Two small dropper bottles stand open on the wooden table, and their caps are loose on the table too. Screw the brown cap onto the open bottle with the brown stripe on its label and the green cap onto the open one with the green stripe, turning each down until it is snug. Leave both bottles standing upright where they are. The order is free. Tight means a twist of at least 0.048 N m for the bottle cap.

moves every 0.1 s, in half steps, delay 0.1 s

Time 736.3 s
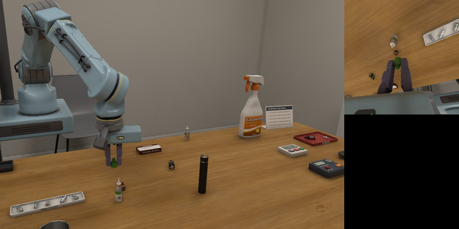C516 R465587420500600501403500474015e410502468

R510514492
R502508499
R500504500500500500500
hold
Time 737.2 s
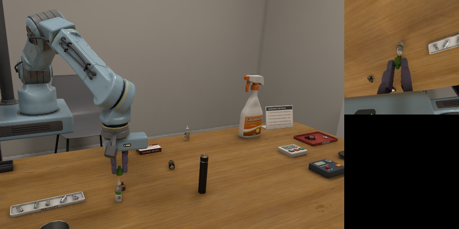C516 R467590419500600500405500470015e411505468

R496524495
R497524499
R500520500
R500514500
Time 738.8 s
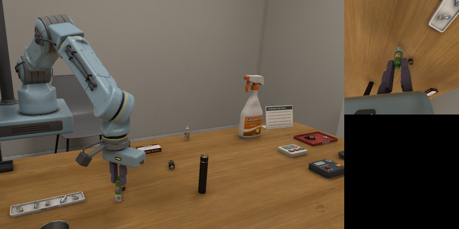C516 R467596420500600500422500562015e417507471

R504516505501614502500
R506516504501616502500
R505516502501616502500
R505516502503614501500
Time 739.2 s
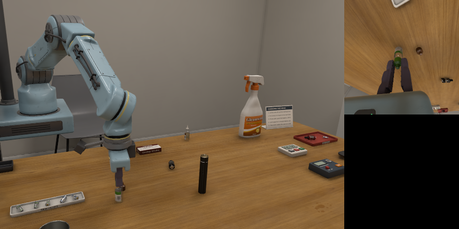C516 R468596420501600499495501600015e423506476

R504516500503614501500
R504516499503616503500
R503518497503616503500
R503518497501614502500
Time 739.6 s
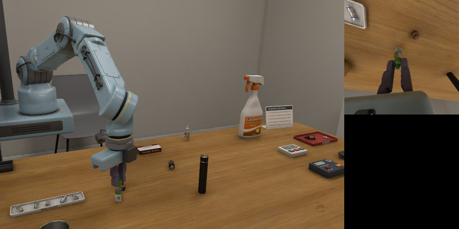C516 R470596420501600500572500570015e429509480

R500518496501614502500
R500518496503614501500
R498518494503616501500
R496518495503616501500
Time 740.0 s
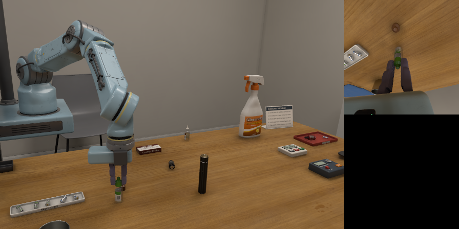C516 R470596418501600499600499493015e434512483

R496520495503614501500
R494520496503614501500
R492522497503616501500
R490522497503616501500
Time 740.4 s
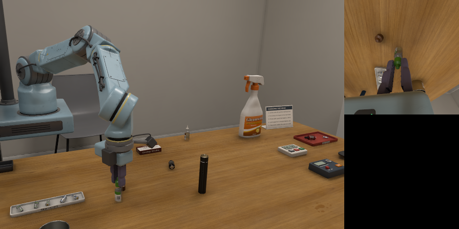C516 R470596417501600499561499420015e438516486

R491524499501614502500
R490524502501616502500
R490526502501616502500
R491528504501616502500
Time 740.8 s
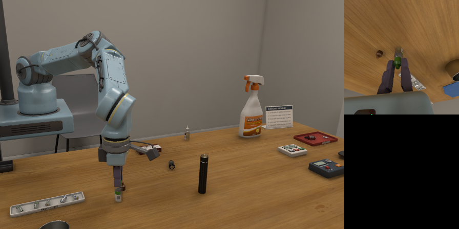C516 R468596417501600499481500402015e442520489

R491528504501616502500
R491528505501616502500
R492528507501614502500
R494528507501604502500
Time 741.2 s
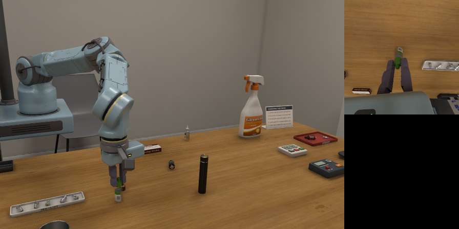C516 R467596418501600500414501449015e445524493

R494528507501594504500
R496528506501568504500
R497528503501542504500
R497528503501520504500
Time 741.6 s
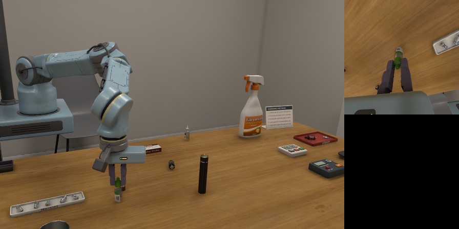C516 R467596418501600500400501497015e447528495

hold
hold
hold
R498514501
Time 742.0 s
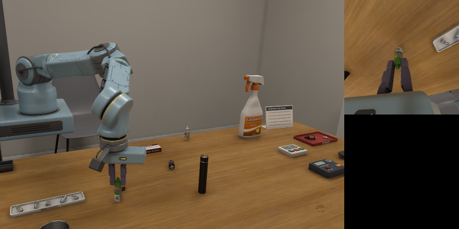C516 R467596418501600499400501501015e448528496

R498502501501502502511
R498500501
hold
hold
